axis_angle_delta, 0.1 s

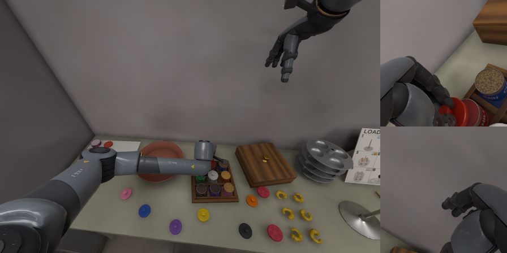R 577 -188 578, 0 0 -100, 100 0 0, 96, tips 17 -13 122, 29 106 123, 6 107 125, -18 107 121. L 569 -34 103, 0 0 -100, -98 21 0, 7, tips 17 -34 123, 24 -57 124, 6 -57 124, -14 -43 56. Base. Camera 133 11 724, 73 10 -67, 14 -99 0

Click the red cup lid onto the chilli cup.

right position: 0.0 0.0 0.0
left position: 0.0 -1.3 -0.4; rotation: -0.64 -0.76 -0.08 0.2; gripper: 0.0; thumb: 0.3 -2.3 -0.9; index: -0.1 1.2 -0.5; middle: 0.0 1.2 -0.6; ring: 0.0 0.0 0.0
